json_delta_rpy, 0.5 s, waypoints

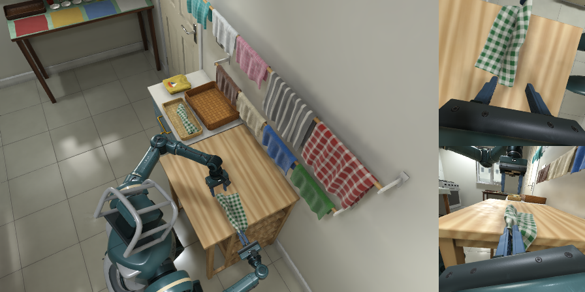R 471 -73 15, 4 100 0, 94 -4 34, 5. L 466 151 95, 1 -26 -97, -100 1 -1, 60. Base. Camera 76 -468 1510, 30 50 -81, 88 -48 3

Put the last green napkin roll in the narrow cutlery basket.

{"right": {"position": {"x": 4.8, "y": 0.0, "z": 3.2}, "rotation": {"roll": 0.9, "pitch": 20.4, "yaw": -0.2}, "grip": 0.04}, "left": {"position": {"x": 0.0, "y": 0.0, "z": 0.1}}, "base": {"forward": 0.0, "left": 0.1, "turn_left": 0.0}}
